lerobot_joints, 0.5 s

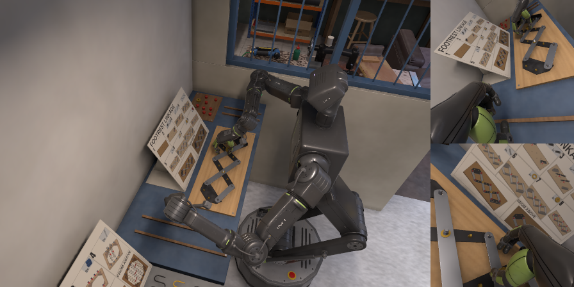R joints 80 41 -99 131 37 -82 90, 403 -96 839, -1 0 -100, 99 10 -1, 35, tips 16 21 125, 24 71 125, 6 71 125, -10 41 63, -22 40 58. L joints 43 46 -11 85 -97 101 129, 490 340 920, 0 0 -100, -38 93 0, 18, tips 17 -24 106, 17 -70 108, 6 -43 74, -10 -40 66, -21 -39 60. Torso joints 364. Base. Camera 270 936 1950, 12 -69 -71, -98 -21 4
{"right_j1.pos": 80.1, "right_j2.pos": 41.0, "right_j3.pos": -99.1, "right_j4.pos": 130.8, "right_j5.pos": 37.1, "right_j6.pos": -82.0, "right_j7.pos": 90.3, "right_grip.pos": 37, "right_thumb_x.pos": 16.2, "right_thumb_y.pos": 20.8, "right_thumb_z.pos": 124.6, "right_index_x.pos": 23.7, "right_index_y.pos": 71.1, "right_index_z.pos": 125.2, "right_middle_x.pos": 5.9, "right_middle_y.pos": 70.8, "right_middle_z.pos": 125.0, "right_ring_x.pos": -10.1, "right_ring_y.pos": 40.8, "right_ring_z.pos": 63.4, "right_little_x.pos": -21.8, "right_little_y.pos": 39.6, "right_little_z.pos": 58.2, "left_j1.pos": 43.4, "left_j2.pos": 46.5, "left_j3.pos": -11.4, "left_j4.pos": 84.7, "left_j5.pos": -97.0, "left_j6.pos": 100.8, "left_j7.pos": 129.2, "left_grip.pos": 18, "left_thumb_x.pos": 16.6, "left_thumb_y.pos": -24.1, "left_thumb_z.pos": 106.3, "left_index_x.pos": 16.8, "left_index_y.pos": -70.5, "left_index_z.pos": 107.6, "left_middle_x.pos": 6.4, "left_middle_y.pos": -43.1, "left_middle_z.pos": 73.9, "left_ring_x.pos": -9.9, "left_ring_y.pos": -40.0, "left_ring_z.pos": 65.9, "left_little_x.pos": -21.2, "left_little_y.pos": -38.8, "left_little_z.pos": 59.8, "t1.pos": 364.2, "forward.pos": 0.0, "left.pos": 0.0, "turn_left.pos": 0.0}

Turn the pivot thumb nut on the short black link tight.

{"right_j1.pos": 81.7, "right_j2.pos": 51.5, "right_j3.pos": -100.4, "right_j4.pos": 130.2, "right_j5.pos": 39.6, "right_j6.pos": -65.1, "right_j7.pos": 71.8, "right_grip.pos": 35, "right_thumb_x.pos": 12.2, "right_thumb_y.pos": 23.2, "right_thumb_z.pos": 123.7, "right_index_x.pos": 23.7, "right_index_y.pos": 71.1, "right_index_z.pos": 125.2, "right_middle_x.pos": 5.9, "right_middle_y.pos": 70.9, "right_middle_z.pos": 125.0, "right_ring_x.pos": -10.1, "right_ring_y.pos": 39.8, "right_ring_z.pos": 65.9, "right_little_x.pos": -21.3, "right_little_y.pos": 38.6, "right_little_z.pos": 59.9, "left_j1.pos": 43.3, "left_j2.pos": 46.5, "left_j3.pos": -11.3, "left_j4.pos": 85.0, "left_j5.pos": -97.0, "left_j6.pos": 100.9, "left_j7.pos": 129.4, "left_grip.pos": 19, "left_thumb_x.pos": 16.4, "left_thumb_y.pos": -23.3, "left_thumb_z.pos": 106.0, "left_index_x.pos": 16.7, "left_index_y.pos": -71.0, "left_index_z.pos": 107.7, "left_middle_x.pos": 6.4, "left_middle_y.pos": -43.1, "left_middle_z.pos": 74.0, "left_ring_x.pos": -10.0, "left_ring_y.pos": -40.4, "left_ring_z.pos": 65.4, "left_little_x.pos": -20.9, "left_little_y.pos": -38.7, "left_little_z.pos": 59.8, "t1.pos": 364.2, "forward.pos": 0.0, "left.pos": 0.2, "turn_left.pos": 0.0}
